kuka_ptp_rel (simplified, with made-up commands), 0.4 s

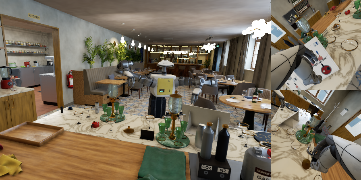R joints 67 117 -49 108 123 -66 -10, 490 -532 414, 0 -1 -100, 90 43 0, 26, tips 15 27 134, 26 69 136, 7 71 135, -11 47 60. L joints 74 66 -61 127 77 -61 33, 589 125 253, -1 0 -100, -67 74 0, 51, tips 13 -17 134, 25 -85 135, 7 -85 135, -11 -43 71. Torso joints 693. Base. Camera 2025 -846 702, -95 23 -21, 23 97 3

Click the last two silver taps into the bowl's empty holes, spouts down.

R: PTP_REL {A1 0.02, A2 -0.19, A3 0.14, A4 0.07, A5 -0.23, A6 -0.10, A7 0.30}
R: GRIP(11.3)
R: SET_thumb({thumb_x 0.0, thumb_y 0.8, thumb_z -0.9})
L: PTP_REL {A1 -0.10, A2 0.07, A3 0.01, A4 -0.14, A5 0.11, A6 0.13, A7 -0.23}
